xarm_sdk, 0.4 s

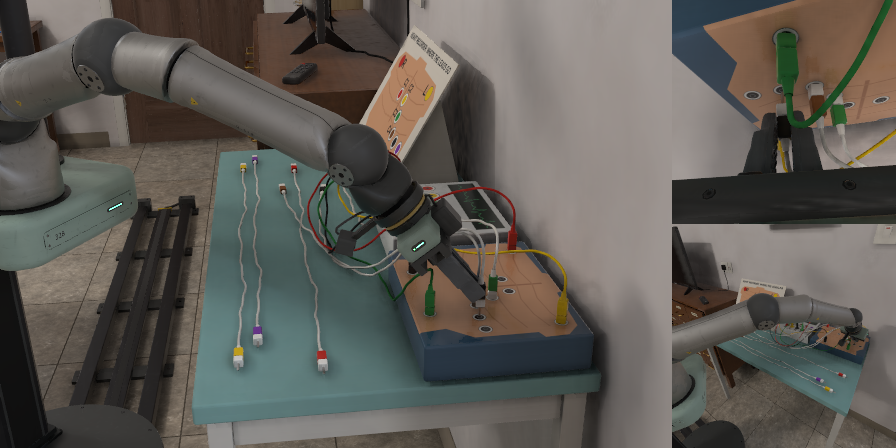R 867 -47 93, 59 24 -77, -37 93 0, 11. Base. Camera 1130 -918 567, -42 82 -39, 89 45 -3
arm.set_servo_cartesian([866.8, -46.5, 92.8, 180.0, 39.8, -158.1])
arm.set_gripper_position(84)
base.move(0.0, 0.0, 0.0)

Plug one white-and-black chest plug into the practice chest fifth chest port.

arm.set_servo_cartesian([866.9, -46.2, 81.9, 180.0, 39.8, -158.1])
arm.set_gripper_position(0)
base.move(0.1, -0.1, 0.0)
